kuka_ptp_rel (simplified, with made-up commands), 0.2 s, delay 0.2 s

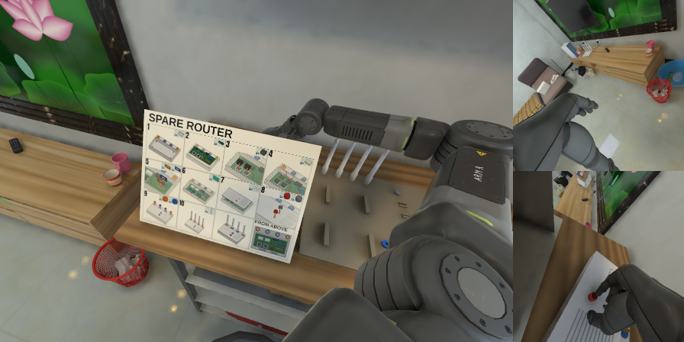R joints 105 87 -107 106 83 -44 9, 469 -428 76, 1 0 -100, 97 23 1, 15, tips 15 27 124, 14 70 127, 7 44 74, -10 40 66, -22 39 60. L joints 85 103 -32 127 99 -95 37, 297 417 327, 0 0 -100, -98 -17 0, 96, tips 15 12 123, 21 -106 124, 4 -106 125, -13 -107 122, -28 -104 102. Torso joints 221. Base. Head -39 40. Camera 111 -54 530, 52 -48 -71, -63 -77 7

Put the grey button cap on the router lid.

R: PTP_REL {A1 0.15, A2 0.16, A3 0.18, A4 0.16, A5 0.09, A6 -0.32, A7 -0.05}
R: GRIP(15.0)
R: SET_thumb({thumb_x 0.2, thumb_y -2.1, thumb_z 0.0})
R: SET_index({index_x 0.2, index_y 1.6, index_z 0.2})
